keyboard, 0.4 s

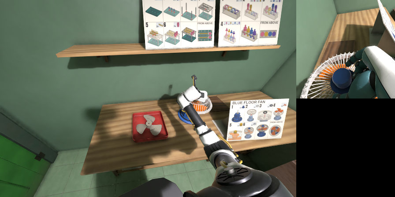R 365 457 597, 5 68 73, 100 0 -7, 41, tips 15 9 125, 15 88 125, 7 43 72, -10 40 63, -21 39 56. Base. Camera 704, 0 63 77, 100 0 0

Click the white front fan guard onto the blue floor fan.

> r58 s16 z31 thumb 0 -13 -1 index 0 8 -1 ring 0 0 1 little 0 0 2
